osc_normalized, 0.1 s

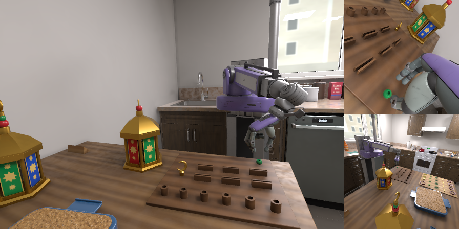R 508 243 923, 1 -1 -100, 50 -87 1, 32, tips 15 24 122, 24 71 123, 7 72 123, -8 31 78, -18 32 70. Base. Camera 1231 412 1200, -76 -62 -19, -62 78 -6

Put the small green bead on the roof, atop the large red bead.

[0.000, 0.000, -0.005, 0.000, 0.000, 0.000, 0.32, 0.000, 0.000, 0.000, 0.000, 0.000, 0.000, 0.000, 0.000, 0.000, 0.000, 0.000, 0.000, 0.000, 0.000, 0.000, 0.000, 0.000, 0.000]
